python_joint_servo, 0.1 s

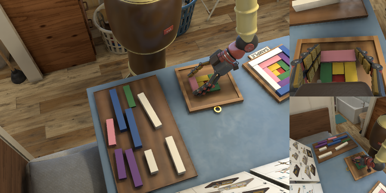R joints -6 49 22 92 134 -53 -17, 503 -109 40, -30 -61 -73, -89 45 -1, 88. Torso joints 398. Camera 966 -683 1046, -46 30 -84, 62 78 -6
arm.servo_j([-0.108, 0.852, 0.392, 1.602, 2.341, -0.932, -0.296])
arm.gripper.move(0.088)
torso.move(0.398)

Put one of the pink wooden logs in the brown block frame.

arm.servo_j([-0.107, 0.856, 0.389, 1.597, 2.350, -0.937, -0.298])
arm.gripper.move(0.100)
